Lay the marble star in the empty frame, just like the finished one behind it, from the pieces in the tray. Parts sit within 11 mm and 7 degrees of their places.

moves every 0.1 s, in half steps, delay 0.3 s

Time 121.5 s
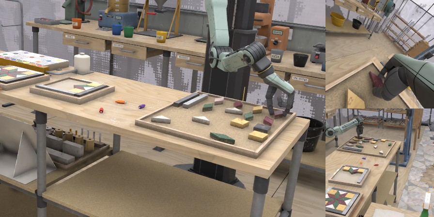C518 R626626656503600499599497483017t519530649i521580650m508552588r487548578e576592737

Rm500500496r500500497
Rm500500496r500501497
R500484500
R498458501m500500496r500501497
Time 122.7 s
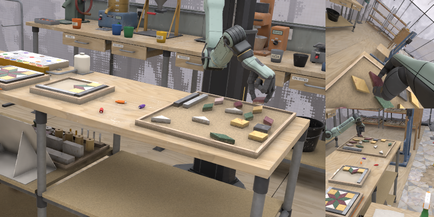C518 R606613656503600499589496454016t519532649i521580650m508554576r487551568e568596742

R376498510500558503500
R376500510500558503500
R377500512501558502500
R377500512501558502500
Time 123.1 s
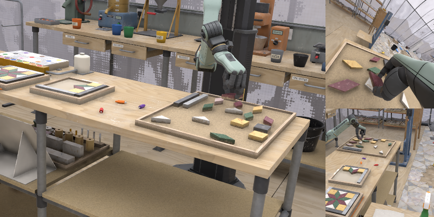C518 R578612657503600498560496420016t519532649i521580650m508554576r487551568e561600753

R377502515501558502500
R378502516501556504500
R378500519501558504500t504521494r500501500
R379500524501558502500
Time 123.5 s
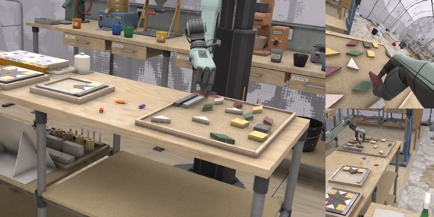C518 R551611660502600497520497402016t519532649i521580650m508554576r487551568e556603760

R380502528501558502500
R379502531501558504500
R379500534501558504500
R380500535501558502500
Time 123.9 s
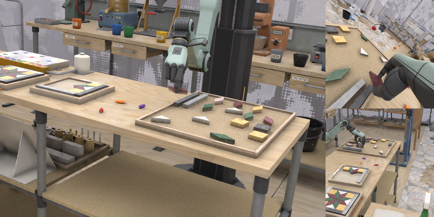C518 R521611665501600497471497404016t521532649i521580650m508554576r486551567e553603763

R381500539501558502500
R381500542502558503500
R383500545502558503500
R383502548500558503500t501521494
